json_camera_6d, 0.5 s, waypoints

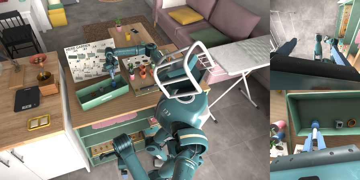R -181 -128 1491, 2 67 74, -75 50 -43, 14. L -47 343 873, 2 67 75, -7 -74 67, 110. Base. Camera 1174, -2 -67 -75
{"right": {"position": [-0.181, -0.128, 1.491], "rotation": [0.662, 0.547, -0.513, -0.750, 0.501, -0.433], "gripper": 0.014}, "left": {"position": [-0.047, 0.343, 0.873], "rotation": [-0.998, 0.059, -0.032, -0.066, -0.744, 0.665], "gripper": 0.110}, "base": [0.000, 0.000, 0.000]}

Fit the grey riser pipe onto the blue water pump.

{"right": {"position": [-0.181, -0.118, 1.501], "rotation": [0.655, 0.550, -0.518, -0.755, 0.498, -0.427], "gripper": 0.000}, "left": {"position": [-0.047, 0.343, 0.873], "rotation": [-0.998, 0.059, -0.032, -0.066, -0.744, 0.665], "gripper": 0.110}, "base": [0.000, 0.000, 0.000]}
